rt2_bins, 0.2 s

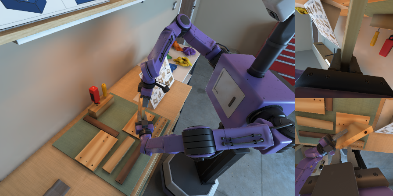R 488 -57 289, 1 0 -100, -27 -96 0, 21. L 503 -80 169, 10 -99 0, 99 10 1, 20. Base. Camera 577 497 874, -12 -71 -70, -99 8 9

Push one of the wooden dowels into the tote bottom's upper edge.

0 103 120 109 128 128 128 198 128 128 128 128 128 128 251 128 128 128
